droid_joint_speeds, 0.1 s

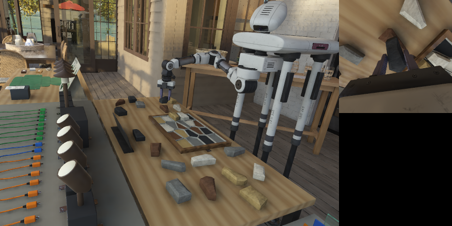R joints 93 108 -97 103 106 -80 140, 612 -339 96, 0 -1 -100, -72 69 -1, 45. Torso joints 584. Base. Camera 1273 1068 564, -42 -84 -35, -90 42 8

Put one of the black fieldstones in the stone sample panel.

[-0.17, 0.08, 0.16, 0.63, -0.03, 0.05, 0.25, 0.70, -0.014, 0.000, 0.000, 0.00]
